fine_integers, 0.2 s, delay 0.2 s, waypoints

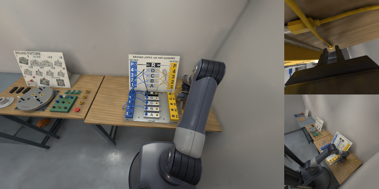R 406 -126 25, -74 9 -67, -12 -99 1, 26. Base. Camera 17 158 662, 63 4 -78, 6 -100 0
40627,-12628,2493,-28254,1758,12554,2569,0,0,0

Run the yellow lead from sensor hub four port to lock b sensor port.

40520,-12636,1835,-28268,1797,12490,2569,1,-43,4
